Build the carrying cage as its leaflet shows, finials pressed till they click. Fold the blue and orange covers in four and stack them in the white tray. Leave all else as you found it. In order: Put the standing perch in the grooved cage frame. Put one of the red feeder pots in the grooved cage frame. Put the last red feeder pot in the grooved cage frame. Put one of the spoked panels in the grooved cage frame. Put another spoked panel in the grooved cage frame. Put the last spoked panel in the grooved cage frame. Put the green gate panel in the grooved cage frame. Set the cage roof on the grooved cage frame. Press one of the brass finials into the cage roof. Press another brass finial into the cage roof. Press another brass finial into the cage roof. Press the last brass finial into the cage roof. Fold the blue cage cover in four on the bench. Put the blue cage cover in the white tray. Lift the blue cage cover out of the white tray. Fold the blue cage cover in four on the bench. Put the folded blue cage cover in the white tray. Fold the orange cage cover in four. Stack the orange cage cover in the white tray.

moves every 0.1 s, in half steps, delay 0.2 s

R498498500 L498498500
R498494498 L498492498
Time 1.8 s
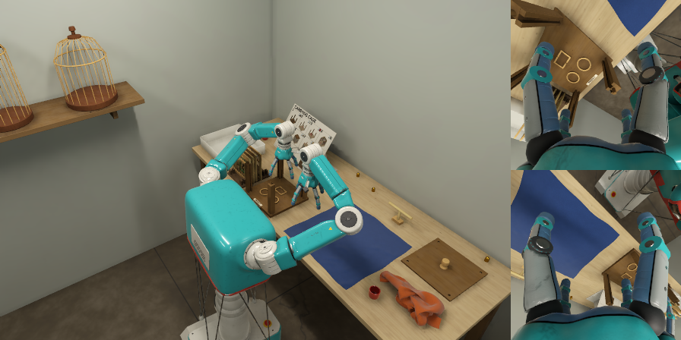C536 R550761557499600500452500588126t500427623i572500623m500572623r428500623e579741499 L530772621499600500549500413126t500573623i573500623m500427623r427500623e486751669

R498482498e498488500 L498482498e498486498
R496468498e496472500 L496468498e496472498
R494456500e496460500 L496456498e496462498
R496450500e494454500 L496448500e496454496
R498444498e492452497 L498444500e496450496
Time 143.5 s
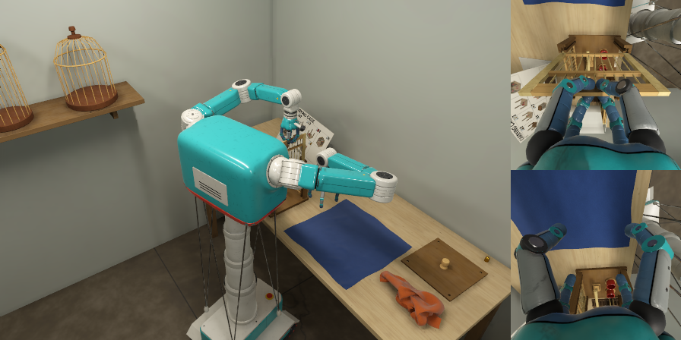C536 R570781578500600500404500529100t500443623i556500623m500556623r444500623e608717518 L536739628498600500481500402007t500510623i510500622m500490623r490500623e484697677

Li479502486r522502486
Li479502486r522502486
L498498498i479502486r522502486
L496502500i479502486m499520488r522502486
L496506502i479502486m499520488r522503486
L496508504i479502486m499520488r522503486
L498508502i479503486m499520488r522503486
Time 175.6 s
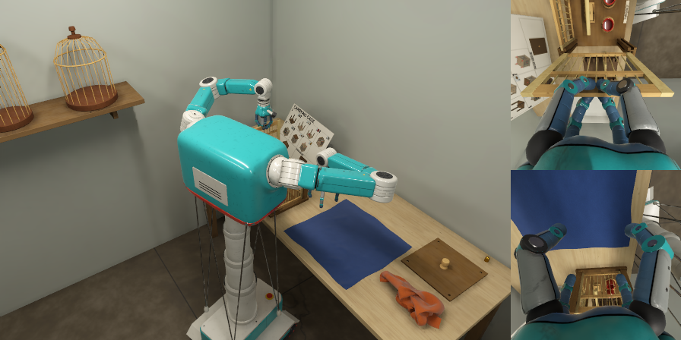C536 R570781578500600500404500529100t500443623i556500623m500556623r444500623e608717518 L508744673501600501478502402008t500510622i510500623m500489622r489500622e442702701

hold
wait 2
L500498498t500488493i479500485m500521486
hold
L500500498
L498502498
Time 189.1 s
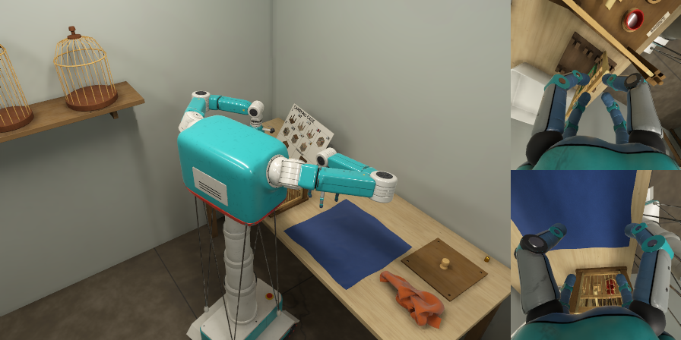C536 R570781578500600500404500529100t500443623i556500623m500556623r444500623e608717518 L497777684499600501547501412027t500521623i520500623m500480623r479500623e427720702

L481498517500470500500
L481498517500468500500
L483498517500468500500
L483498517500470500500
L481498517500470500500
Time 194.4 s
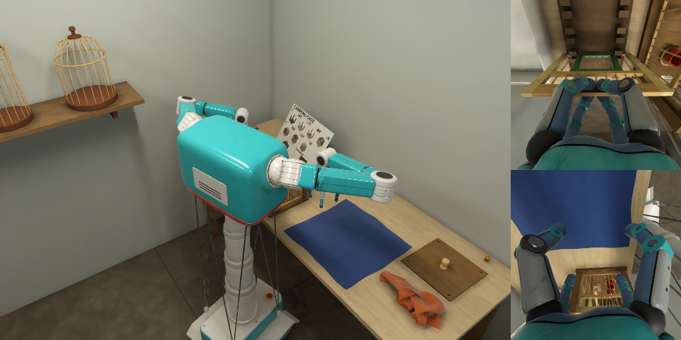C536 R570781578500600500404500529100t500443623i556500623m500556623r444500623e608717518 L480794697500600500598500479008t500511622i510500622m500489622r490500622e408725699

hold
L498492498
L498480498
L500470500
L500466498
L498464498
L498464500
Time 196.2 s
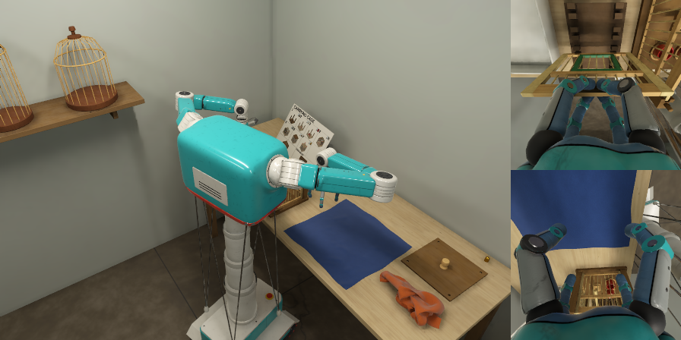C536 R570781578500600500404500529100t500443623i556500623m500556623r444500623e608717518 L480778696500600500598500480008t500511622i510500622m500489622r490500622e407716699

L498408498
L500408498500502500500e498456500
L498408498e502452498
L498410498500500500500e504460498
L500412494
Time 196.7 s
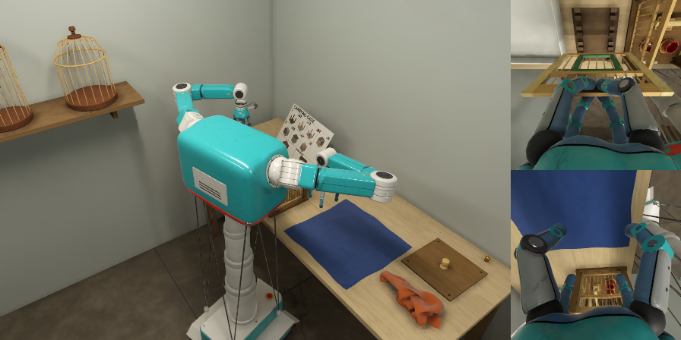C536 R570781578500600500404500529100t500443623i556500623m500556623r444500623e608717518 L480754696500600500598500479008t500511622i510500622m500489622r490500622e407704699

L508426474
L513446453
L520470431
L523488419
L525498415500502500500
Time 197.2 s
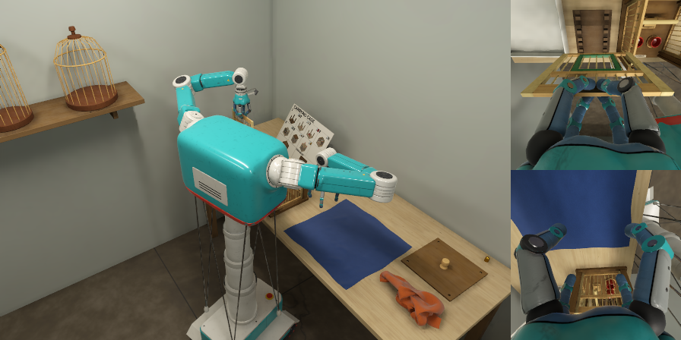C536 R570781578500600500404500529100t500443623i556500623m500556623r444500623e608717518 L482736690500600500598500479008t500511622i510500622m500489622r490500622e412698700

L526500413
L528498414
L528498414
L526498413
L526498413
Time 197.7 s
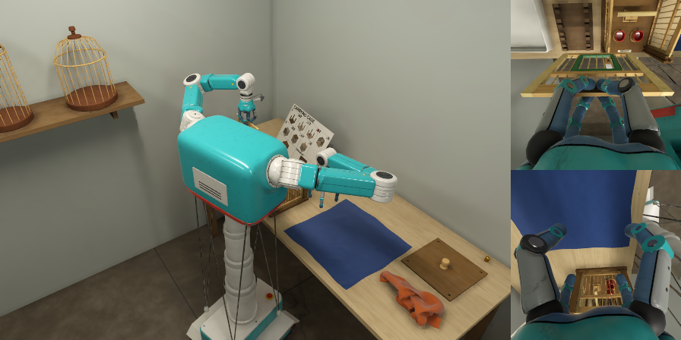C536 R570781578500600500404500529100t500443623i556500623m500556623r444500623e608717518 L489735667500600501598500478008t500511622i510500622m500489622r490500622e429697701

L525498415498502500500e579486487
L525502417
L524508429
L524514441
L519514457
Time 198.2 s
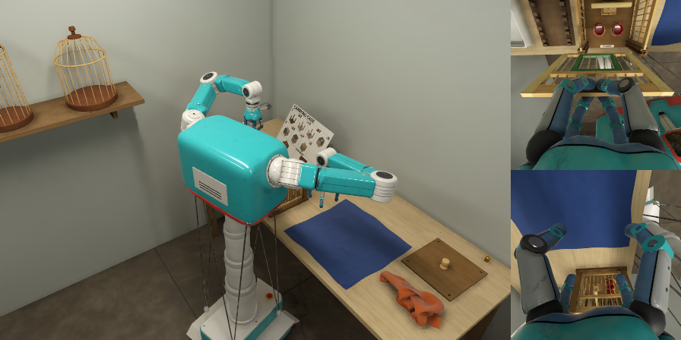C536 R570781578500600500404500529100t500443623i556500623m500556623r444500623e608717518 L496736645500600500597500477008t500511622i510500622m500489622r490500622e450695698

L514512471500500500500
L505506484
L500500494
hold
Li479500486m501519488r518500489
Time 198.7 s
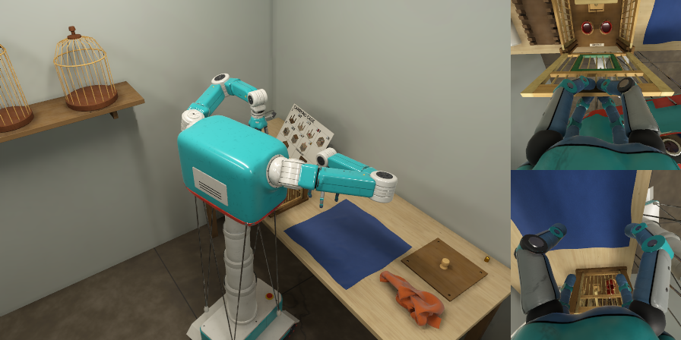C536 R570781578500600500404500529100t500443623i556500623m500556623r444500623e608717518 L500740636499600500597501477008t500511622i510500622m500489622r490500622e458696695

hold
L498502500
L498506500m501519488
L496508500m501519488
L498508498m501519488
L498510498i479500485m501519488
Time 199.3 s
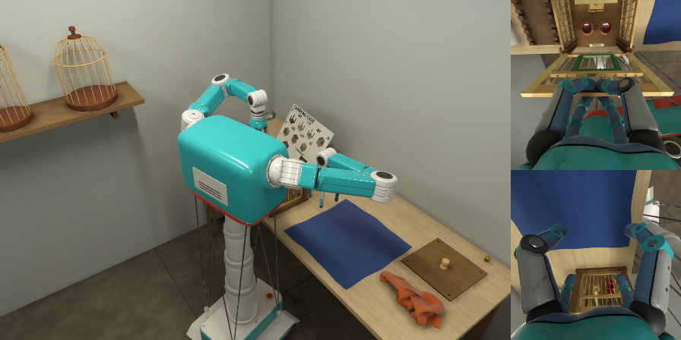C536 R570781578500600500404500529100t500443623i556500623m500556623r444500623e608717518 L500741637499600500597501477008t500511622i510500622m500489622r490500622e458697695

L498510498m501519488
L498508500m501519488
L500508500m501519488
L500506498m501519488
Lm501519488
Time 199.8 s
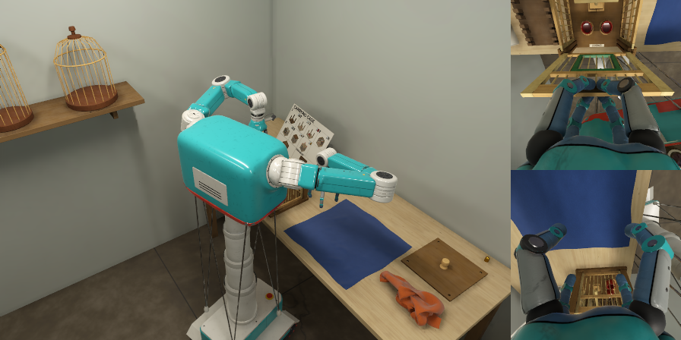C536 R570781578500600500404500529100t500443623i556500623m500556623r444500623e608717518 L500744637499600500597501477008t500511622i510500622m500489622r490500622e458699696

Lm501519488
Lm501519488
Lm501519488
Lm501519488
Lm502519488
Lm502519488
L496498498m502519488
L496502498m502519488
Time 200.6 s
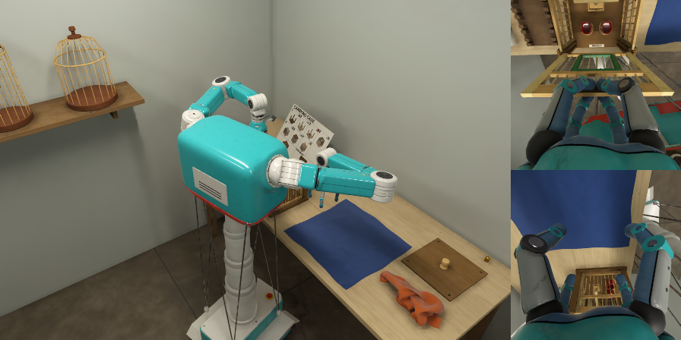C536 R570781578500600500404500529100t500443623i556500623m500556623r444500623e608717518 L500745637499600500597501477008t500511622i510500622m500489622r490500622e458699696

L498504498m502519488
L500504498m502519487
L498502498m502519487
L498502498m502519488
L498504500m502519488
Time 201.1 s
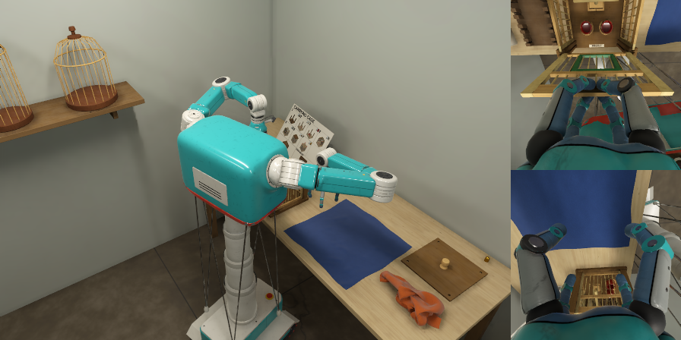C536 R570781578500600500404500529100t500443623i556500623m500556623r444500623e608717518 L500746636499600500597501477008t500511622i510500622m500489622r490500622e458700696

L498504500m502519488
L498504500m502519488
L500504498m502519488
L500504498m502519488
L500504498m502519488
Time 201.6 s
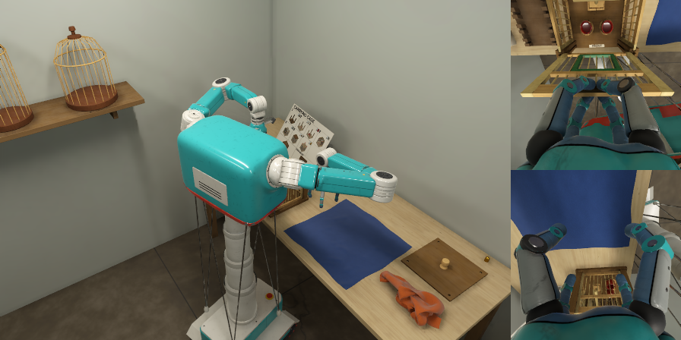C536 R570781578500600500404500529100t500443623i556500623m500556623r444500623e608717518 L500748636499600500597501477008t500511622i510500622m500489622r490500622e458701696

L498504498m502519488
L498504500m502519488
L498502500m502519488
L498502498m502519488
L498504498m502519488
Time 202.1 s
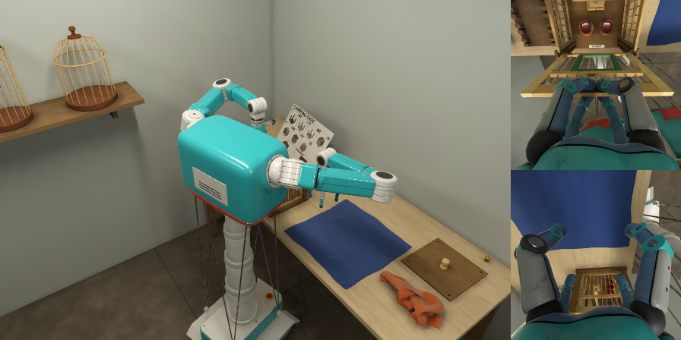C536 R570781578500600500404500529100t500443623i556500623m500556623r444500623e608717518 L500750637499600500597501477008t500511622i510500622m500489622r490500622e458702696

Lm502519488
Lm502519488
Lm502519488
Lm502519488
Lm502519488
L500500500m502519488
L500506500m502519488
L498510498m502519488
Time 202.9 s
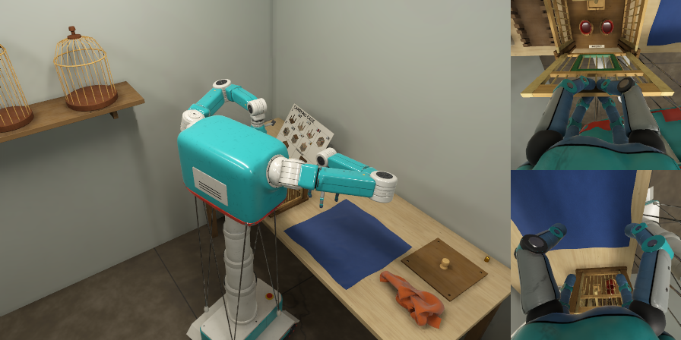C536 R570781578500600500404500529100t500443623i556500623m500556623r444500623e608717518 L500750636499600500597501477008t500511622i510500622m500489622r490500622e458703696

L498510498m502519488
L498508498m502519488
L498508498m502519488
L498508500i479501485m502519488
L500510500i479501485m502519488
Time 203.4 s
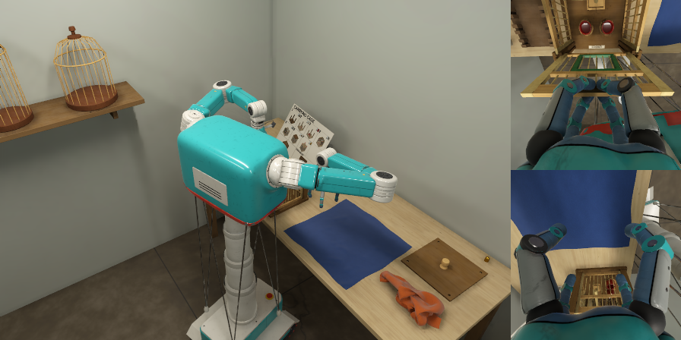C536 R570781578500600500404500529100t500443623i556500623m500556623r444500623e608717518 L500753636499600500597501477008t500511622i510500622m500489622r490500622e458705696

L500510500i479501485m502519488r517501489
L500508498m502519488r517501489
L498508498m502519488
L498510498m502519488
L498510500m502519488
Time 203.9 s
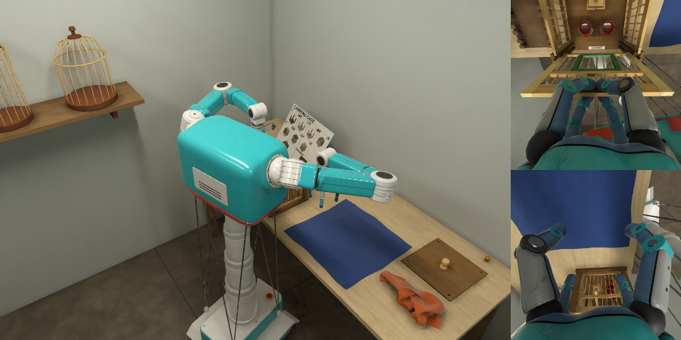C536 R570781578500600500404500529100t500443623i556500623m500556623r444500623e608717518 L500756636500600500597501477008t500511622i510500622m500489622r490500622e458707696

L498508500m502519488
L498508500m502519488r517501490
L500508498m502519488r517501490
L500508498t501488493m502519488r517501490
L500510498t501488493m502519488
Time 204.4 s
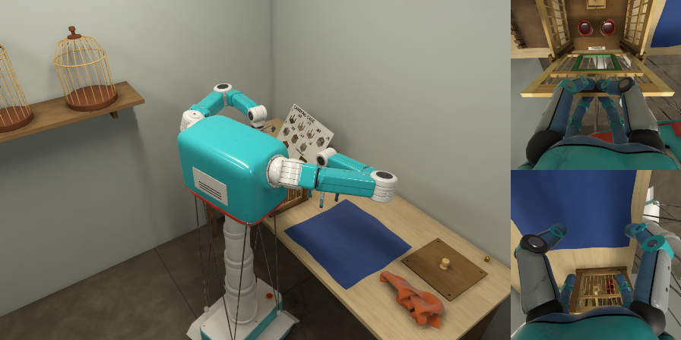C536 R570781578500600500404500529100t500443623i556500623m500556623r444500623e608717518 L500760637499600500597501477008t500511622i510500622m500489622r490500622e458709696

L498510498t501488493i479501485m502519488r517501489
L498510500t501488493i479501485m502519488r517501489
L498508500t501488493i479501485m502519488r517501489
L500508498t501488493m502519488r517501490
L500508498t501488493m502519488r517501490
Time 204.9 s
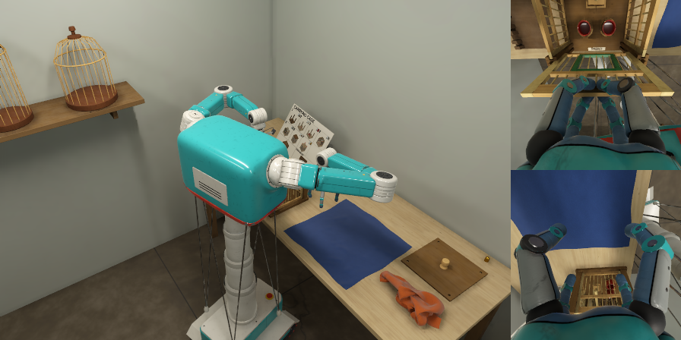C536 R570781578500600500404500529100t500443623i556500623m500556623r444500623e608717518 L500763637499600500597501477008t500511621i510500622m500489622r490500622e458711696

L498510500t501488493m503519488r517501490
L498510500t501488493i479501485m503519488r517501489
L498508500t501488493i479501485m503519488r517501489
L500508498t501488493m503519488
L500508498t501488493m503519488r517501490
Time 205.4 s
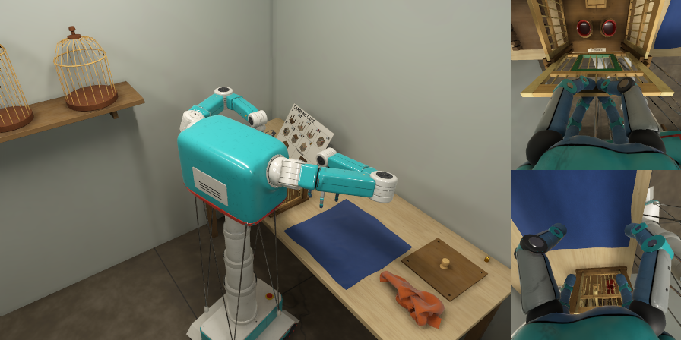C536 R570781578500600500404500529100t500443623i556500623m500556623r444500623e608717518 L500766637500600500597501477008t500511621i510500622m500489622r490500622e458713696

L500510500t501488493m503519488r517501490
L498510500t501488493m503519488r517501490
L498510498t501488493m503519488r517501490
L498508498t501488493m503519488r517501490
L500508500t501488493m503519488r517501490
